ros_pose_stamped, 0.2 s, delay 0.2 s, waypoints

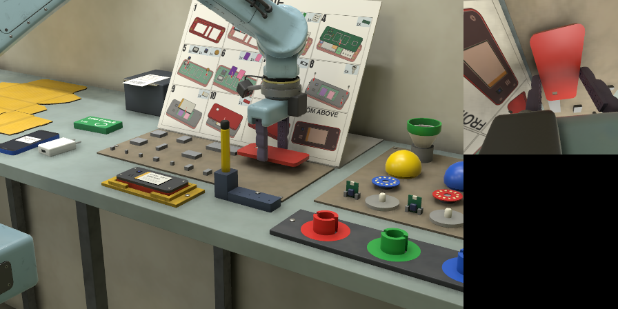R 636 -220 31, 0 0 -100, -100 -2 0, 55. Base. Camera -332 -830 421, 76 56 -34, 59 -81 -2
pose: {position: {x: 0.6358, y: -0.2204, z: 0.0307}, orientation: {x: -0.714, y: 0.701, z: 0.000, w: 0.000}}
gripper: {position: 0.0552}
base: {forward: 0.0000, left: 0.0000, turn_left: 0.000}

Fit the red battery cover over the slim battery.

pose: {position: {x: 0.5783, y: -0.1757, z: 0.0507}, orientation: {x: -0.714, y: 0.701, z: 0.000, w: 0.000}}
gripper: {position: 0.0542}
